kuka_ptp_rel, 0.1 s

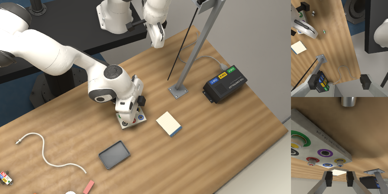R joints 35 58 16 83 -35 16 22, 567 241 52, 29 35 -89, -76 65 0, 27. L joints -3 -42 3 163 3 59 78, 370 362 290, 0 -1 -100, -99 17 -1, 80. Camera 989 -99 1262, -34 29 -90, 43 89 13

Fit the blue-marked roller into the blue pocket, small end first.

R: PTP_REL {A1 0.13, A2 0.53, A3 -0.18, A4 -0.36, A5 -0.03, A6 -0.20, A7 0.02}
